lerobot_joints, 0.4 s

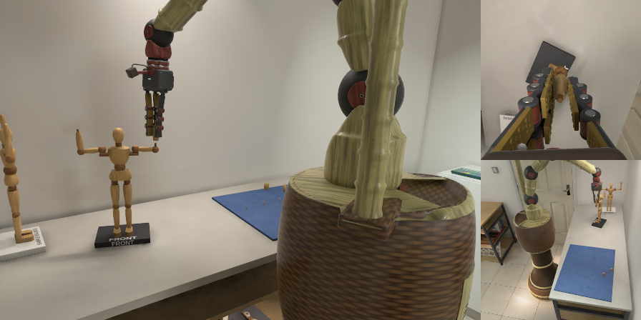R joints 1 12 34 79 3 52 101, 647 6 1163, 5 4 -100, -97 23 -4, 16. Torso joints 373. Base. Camera -144 776 1341, 52 -82 -24, -84 -54 3
{"j1.pos": 0.5, "j2.pos": 11.9, "j3.pos": 34.1, "j4.pos": 79.2, "j5.pos": 2.7, "j6.pos": 51.9, "j7.pos": 101.3, "grip.pos": 12, "t1.pos": 373.0, "forward.pos": 0.0, "left.pos": 0.0, "turn_left.pos": 0.0}

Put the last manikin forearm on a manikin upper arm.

{"j1.pos": 0.5, "j2.pos": 12.3, "j3.pos": 34.4, "j4.pos": 79.2, "j5.pos": 2.6, "j6.pos": 51.1, "j7.pos": 101.3, "grip.pos": 0, "t1.pos": 373.1, "forward.pos": -0.1, "left.pos": -0.2, "turn_left.pos": 0.0}
